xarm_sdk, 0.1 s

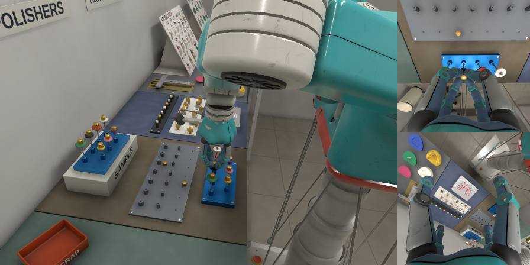R 354 -223 1182, 0 0 -100, 0 100 0, 126, tips 0 -73 123, 72 0 123, 0 72 123, -72 0 123. L 369 185 937, 1 -1 -100, 78 -63 1, 8, tips 0 11 123, 11 0 123, 0 -11 123, -11 0 123. Camera 293 676 1341, 20 -81 -55, -96 -26 4
right.set_servo_cartesian([354.4, -223.4, 1181.8, 180.0, -0.1, 180.0])
right.set_gripper_position(850)
right.move_thumb(0.0, -72.5, 123.2)
right.move_index(72.4, 0.0, 123.3)
right.move_middle(0.0, 72.4, 123.3)
right.move_ring(-72.4, 0.0, 123.3)
left.set_servo_cartesian([369.5, 185.0, 936.7, 179.5, 0.0, 51.0])
left.set_gripper_position(55)
left.move_thumb(0.0, 10.6, 123.1)
left.move_index(10.7, 0.0, 123.4)
left.move_middle(0.0, -10.9, 123.3)
left.move_ring(-10.8, 0.0, 123.2)

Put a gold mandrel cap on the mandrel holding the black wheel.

right.set_servo_cartesian([354.5, -223.4, 1181.7, 180.0, -0.2, 179.9])
left.set_servo_cartesian([369.3, 184.5, 933.8, 179.6, 0.0, 51.0])
left.set_gripper_position(0)
left.move_thumb(0.0, 7.0, 121.6)
left.move_index(5.8, 0.0, 120.9)
left.move_middle(0.0, -5.5, 120.9)
left.move_ring(-6.0, 0.0, 120.7)
